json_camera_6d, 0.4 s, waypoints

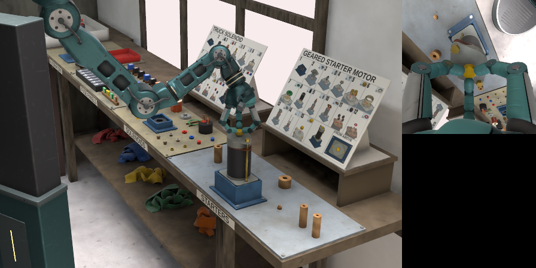R 119 -5 1835, 2 92 40, -86 -20 48, 19, tips 0 -18 136, 16 9 136, -15 9 136. Base. Camera 951, 0 -92 -40
{"arm": {"position": [0.119, -0.005, 1.835], "rotation": [-0.517, 0.352, -0.780, -0.856, -0.196, 0.478], "gripper": 0.019, "thumb": [0.000, -0.018, 0.136], "index": [0.016, 0.009, 0.136], "middle": [-0.015, 0.009, 0.136]}, "base": [0.000, 0.000, 0.000]}

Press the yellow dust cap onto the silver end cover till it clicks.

{"arm": {"position": [0.119, -0.002, 1.837], "rotation": [-0.517, 0.356, -0.779, -0.856, -0.194, 0.479], "gripper": 0.005, "thumb": [0.000, -0.011, 0.132], "index": [0.006, 0.001, 0.127], "middle": [-0.006, 0.002, 0.129]}, "base": [0.000, 0.000, 0.000]}
